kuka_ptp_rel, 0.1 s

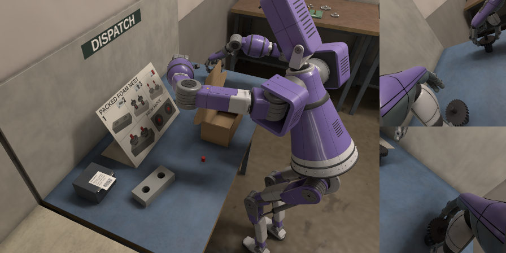R joints 92 38 -63 79 63 -59 11, 652 -168 922, 1 1 -100, 91 42 2, 53, tips 15 11 124, 24 79 125, 6 80 125, -10 40 60. L joints 120 41 -99 85 84 -47 16, 630 129 979, 1 -3 -100, -85 52 -2, 80, tips 15 0 124, 24 -95 126, 6 -94 125, -10 -40 66. Torso joints 426. Base. Camera -314 1003 1840, 53 -53 -67, -71 -71 0

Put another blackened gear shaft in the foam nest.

R: GRIP(38.6)
R: SET_ring({ring_x 0.0, ring_y 1.0, ring_z -1.4})
L: PTP_REL {A1 -0.64, A2 -0.15, A3 -0.13, A4 -0.12, A5 -0.55, A6 0.57, A7 0.22}
L: GRIP(80.2)
